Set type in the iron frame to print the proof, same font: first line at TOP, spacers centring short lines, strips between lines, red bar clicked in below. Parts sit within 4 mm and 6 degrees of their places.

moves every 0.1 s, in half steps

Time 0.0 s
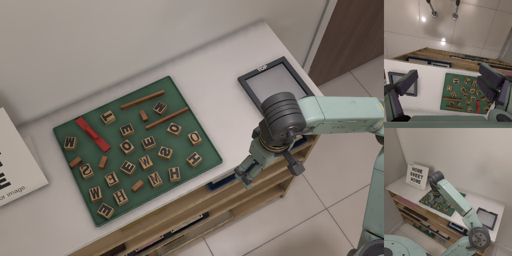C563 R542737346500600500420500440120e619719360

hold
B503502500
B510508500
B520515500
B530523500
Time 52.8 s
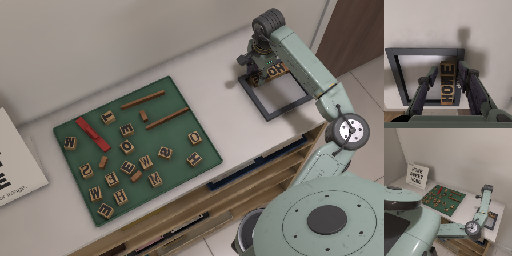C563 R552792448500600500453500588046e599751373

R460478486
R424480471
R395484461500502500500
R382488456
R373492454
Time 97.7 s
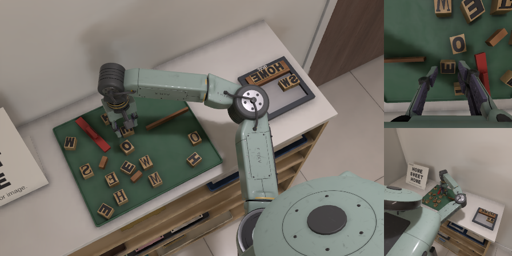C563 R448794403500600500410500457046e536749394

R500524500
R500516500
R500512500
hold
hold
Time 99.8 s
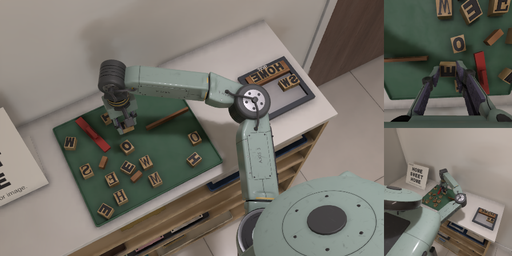C563 R449789403500600500409500458035e537747393

R575484525500528498500
R604486535500536500500
R619488540500542500500
R623490541498546500500
R625494540498546498500
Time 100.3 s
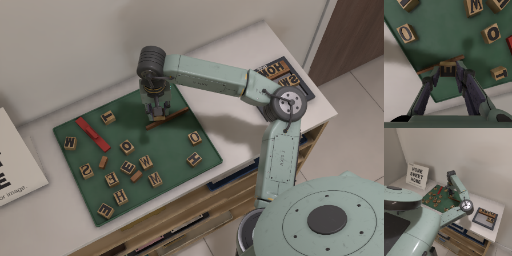C563 R477785412499600500400499492035e563745390

R628498542500548498500e603492463
R624498543500546498500
R628500542500546498500
R625502540500546500500
R626504542500546500500
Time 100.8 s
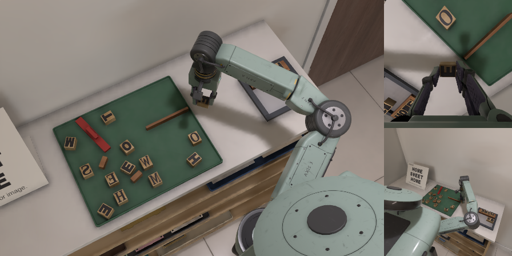C563 R512785423499600500407499536035e588745379

R626506542500546498500
R625508540500546498500
R628506542500546498500
R623506541500546498500
R621506539500544498500
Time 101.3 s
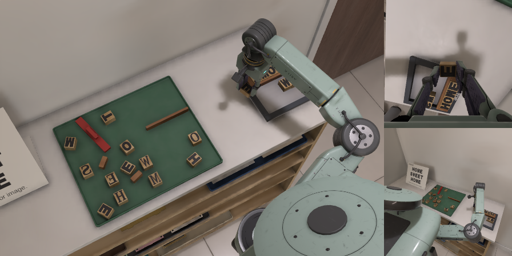C563 R546787434499600499431500572035e604747367

R612506537502540498500
R590506530502532500500
R560506520502522500500
R531504512500512498500
R513502505500506498500
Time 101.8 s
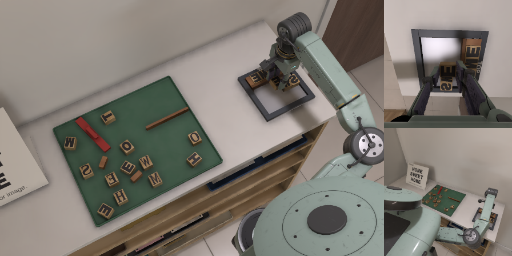C563 R568789441500600500452500588035e608748363

hold
hold
hold
R500514500
R500530500
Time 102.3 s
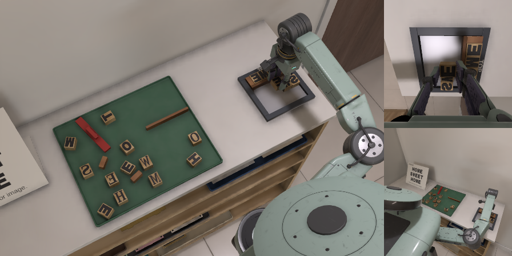C563 R569790441500600500453500588035e608749363

R500534500
R500528500
R502518500
R504512501
R504508501
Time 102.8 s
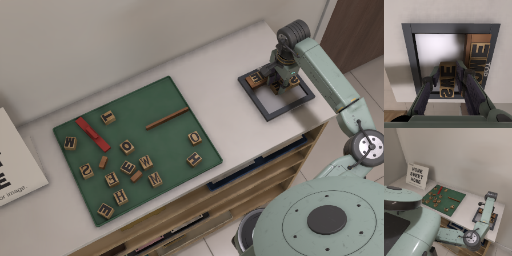C563 R569797441500600500453500588035e610752362

R504504501
hold
hold
hold
R500500500500500500510
R500500500500500500505
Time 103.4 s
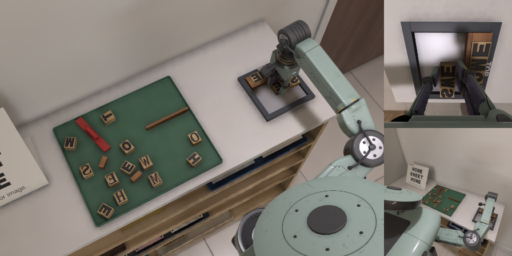C563 R570797441500600500453500588036e610752362

hold
hold
R500492500
R500478500
R495470497500498500500
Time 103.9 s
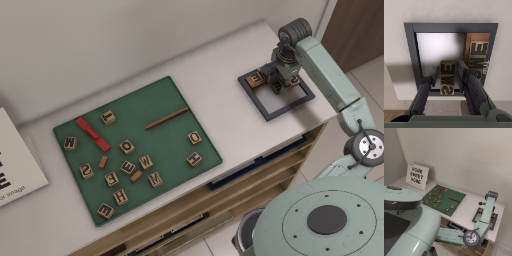C563 R570795441500600500453500588040e610751362

R486476491500494500500
R465484479500482500500
R436486461500466500500
R409486446500452500500
R394488437500446500500
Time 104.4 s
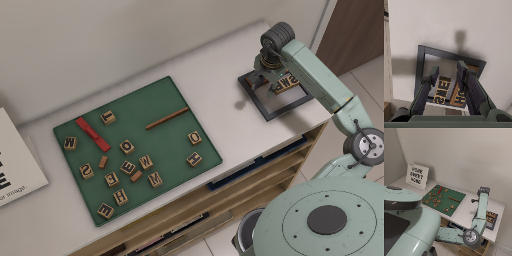C563 R553789432500600500430500571040e609749362

R387490432500442500500
R389492432498442500500
R385494431498442500500
R389496434498442500500e461494537
R387498432498440502500e452494541
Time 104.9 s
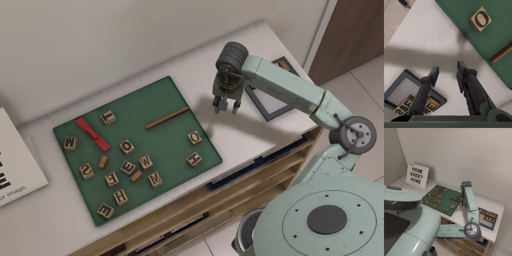C563 R523787413501600501403501524040e601747370

R387500430498442502500
R387502432498444500500
R388504434498442500500
R387506432498442502500
R389504432498444502500
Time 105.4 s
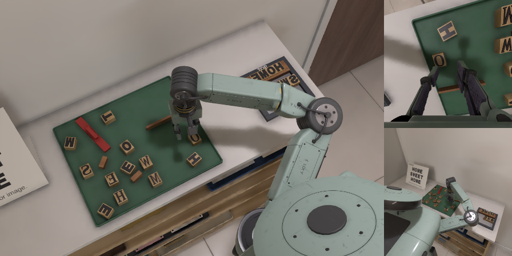C563 R492788395500600500405500470040e582747384

R387504430500442502500
R385506433500440500500
R388506434498442500500e385494527
R391506433498444502500e385498519
R403504441500450502500
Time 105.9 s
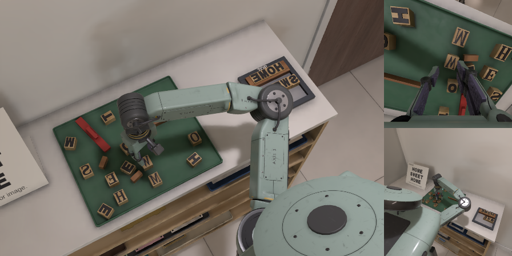C563 R464790379501600500431500428040e551746393

R420504454500460502500
R444504469500472502500
R472504484500486502500
R489502494498494502500
hold
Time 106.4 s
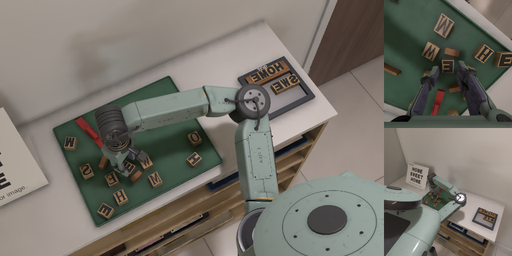C563 R451791371500600500450500414040e536747393

hold
hold
hold
R500512500
R502524500
R502526500
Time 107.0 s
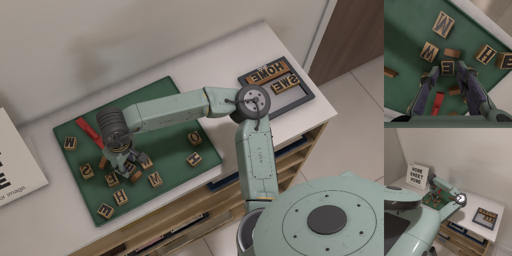C563 R451794371500600500449500414040e537748394

R500522500
R500518500
R500512500
hold
R500502500
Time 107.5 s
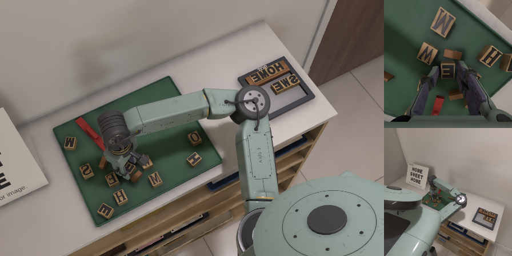C563 R451797371500600500449500414040e537750394

hold
hold
R500498500500500500460
hold
R500500500
hold
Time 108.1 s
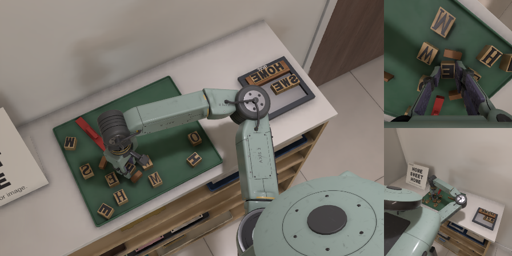C563 R451797371500600500449500414029e537750394

hold
hold
hold
hold
R500500500
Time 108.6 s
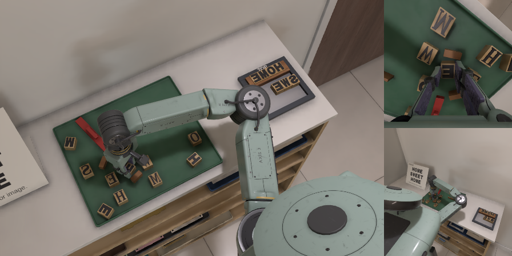C563 R451797371500600500450500414029e537750394

R500492500
R500480500
R500468500
R500464500502502500500
R507470505502506500500
